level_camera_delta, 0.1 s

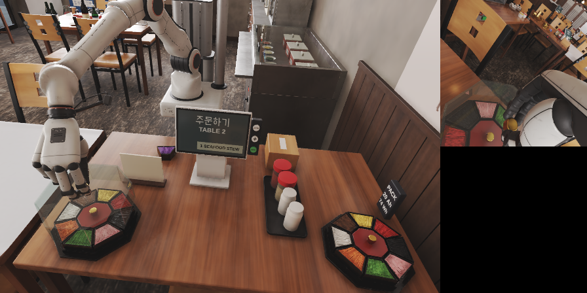R -361 548 522, 1 100 0, 17 0 -99, 16, tips 21 46 176, 34 83 178, 8 84 178, -15 61 79, -31 59 72. Base. Camera 719, 3 60 80, 100 -5 0

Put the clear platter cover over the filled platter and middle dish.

R500520501499501498485t503529489i496483493m500486494r500501500l501500500 B500500500
